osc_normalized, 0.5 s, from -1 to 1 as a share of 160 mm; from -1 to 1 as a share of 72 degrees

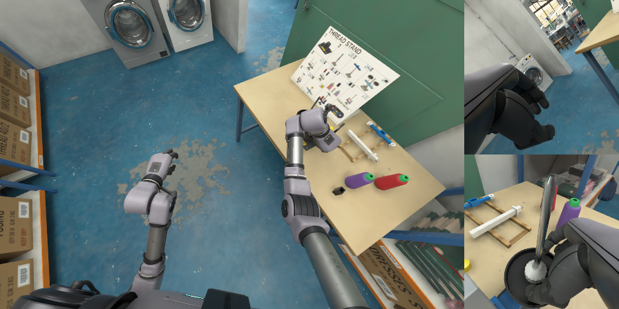R 620 -356 113, 41 -20 -89, -55 -83 -7, 24, tips 15 19 124, 23 73 125, 5 43 74, -11 40 65, -27 38 59. L 409 291 120, 43 6 -90, -90 -4 -43, 25, tips 15 -27 124, 22 -67 125, 5 -67 125, -11 -40 66, -27 -38 59. Base. Head 9 67. Camera 218 9 739, 39 6 -92, 16 -99 0

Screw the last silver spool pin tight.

[0.007, -0.037, 0.003, 0.004, 0.001, 0.772, 0.49, 0.000, 0.000, 0.000, 0.000, 0.000, 0.000, 0.000, 0.000, 0.000, 0.000, 0.000, 0.000, 0.002, -0.001, 0.007, 0.000, 0.000, 0.000, 0.000, 0.000, 0.000, 0.49, 0.000, 0.000, 0.000, 0.000, 0.000, 0.000, 0.000, 0.000, 0.000, 0.000, 0.000, 0.000, 0.000, 0.000, 0.000, 0.000, 0.000, 0.000, 0.000, 0.000]
